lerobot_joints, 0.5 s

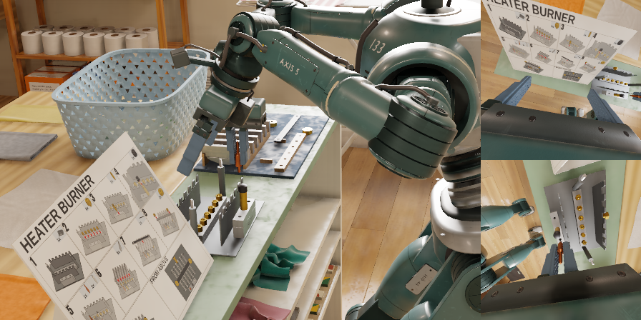R joints 93 16 -91 102 93 -89 1, 394 4 157, 0 0 -100, 100 -8 0, 11. L joints 0 101 26 129 98 -81 40, 386 336 313, 47 -3 -88, -7 -100 -1, 110. Torso joints 378. Base. Camera 88 1441 792, 19 -90 -40, -98 -18 -5
{"right_j1.pos": 93.0, "right_j2.pos": 15.8, "right_j3.pos": -91.1, "right_j4.pos": 102.1, "right_j5.pos": 92.5, "right_j6.pos": -89.2, "right_j7.pos": 1.1, "right_grip.pos": 10, "left_j1.pos": 0.0, "left_j2.pos": 101.2, "left_j3.pos": 26.5, "left_j4.pos": 128.7, "left_j5.pos": 97.6, "left_j6.pos": -81.3, "left_j7.pos": 39.5, "left_grip.pos": 100, "t1.pos": 378.3, "forward.pos": 0.0, "left.pos": 0.0, "turn_left.pos": 0.0}

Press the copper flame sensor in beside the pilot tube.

{"right_j1.pos": 86.8, "right_j2.pos": 7.8, "right_j3.pos": -97.4, "right_j4.pos": 95.9, "right_j5.pos": 85.7, "right_j6.pos": -82.5, "right_j7.pos": 3.2, "right_grip.pos": 0, "left_j1.pos": 0.1, "left_j2.pos": 101.0, "left_j3.pos": 26.4, "left_j4.pos": 128.7, "left_j5.pos": 97.6, "left_j6.pos": -81.4, "left_j7.pos": 39.5, "left_grip.pos": 100, "t1.pos": 378.4, "forward.pos": 0.0, "left.pos": 0.0, "turn_left.pos": 0.0}
